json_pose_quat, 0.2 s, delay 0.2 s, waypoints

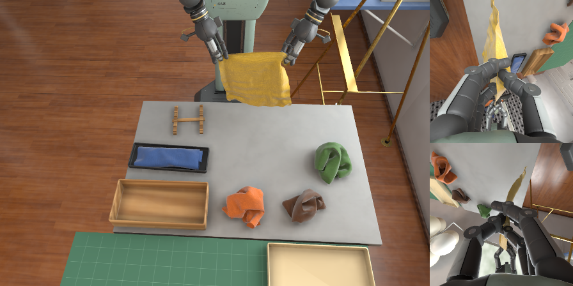R 504 -50 1077, 31 41 -86, -94 -2 -34, 0, tips 0 2 142, 23 -7 143, 0 14 150, -23 -8 143. L 505 191 1071, 31 -44 -85, 94 0 34, 0, tips 0 3 144, 23 6 143, 0 -11 150, -23 4 145. Base. Camera 1381 -3 1870, -54 -5 -84, -4 100 -4
{"right": {"position": [0.504, -0.050, 1.077], "rotation": [0.266, -0.714, 0.648, 0.026], "gripper": 0.000, "thumb": [0.000, 0.002, 0.142], "index": [0.023, -0.007, 0.143], "middle": [0.000, 0.014, 0.150], "ring": [-0.023, -0.008, 0.143]}, "left": {"position": [0.505, 0.191, 1.071], "rotation": [0.276, 0.705, 0.653, -0.035], "gripper": 0.000, "thumb": [0.000, 0.003, 0.144], "index": [0.023, 0.006, 0.143], "middle": [0.000, -0.011, 0.150], "ring": [-0.023, 0.004, 0.145]}, "base": [0.000, 0.000, 0.000]}

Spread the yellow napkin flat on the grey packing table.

{"right": {"position": [0.501, -0.051, 1.074], "rotation": [0.265, -0.705, 0.657, 0.032], "thumb": [0.000, 0.012, 0.136], "index": [0.023, -0.007, 0.142], "middle": [0.000, -0.005, 0.143], "ring": [-0.023, -0.008, 0.142]}, "left": {"position": [0.504, 0.194, 1.074], "rotation": [0.276, 0.705, 0.652, -0.034], "thumb": [0.000, -0.012, 0.136], "index": [0.023, 0.005, 0.143], "middle": [0.000, 0.007, 0.142], "ring": [-0.023, 0.008, 0.143]}}
